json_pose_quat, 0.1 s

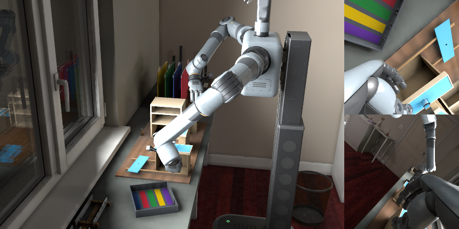R 330 -67 217, -5 25 -97, -17 95 26, 25, tips 17 26 124, 25 67 125, 6 67 125, -13 40 66. L 384 313 126, -2 -100 0, -1 0 100, 32, tips 17 -22 124, 26 -71 125, 6 -71 124, -13 -41 66. Base. Camera 99 1905 967, 17 -91 -37, -98 -18 1
{"right": {"position": [0.330, -0.067, 0.217], "rotation": [0.014, 0.087, -0.988, -0.130], "gripper": 0.025, "thumb": [0.017, 0.026, 0.124], "index": [0.025, 0.067, 0.125], "middle": [0.006, 0.067, 0.125], "ring": [-0.013, 0.040, 0.066]}, "left": {"position": [0.384, 0.313, 0.126], "rotation": [0.708, 0.706, -0.013, -0.003], "gripper": 0.032, "thumb": [0.017, -0.022, 0.124], "index": [0.026, -0.071, 0.125], "middle": [0.006, -0.071, 0.124], "ring": [-0.013, -0.041, 0.066]}, "base": [0.000, 0.000, 0.000]}

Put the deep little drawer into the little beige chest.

{"left": {"position": [0.382, 0.298, 0.125], "rotation": [0.709, 0.705, -0.009, -0.005], "gripper": 0.033, "thumb": [0.017, -0.022, 0.123], "middle": [0.006, -0.072, 0.124]}}
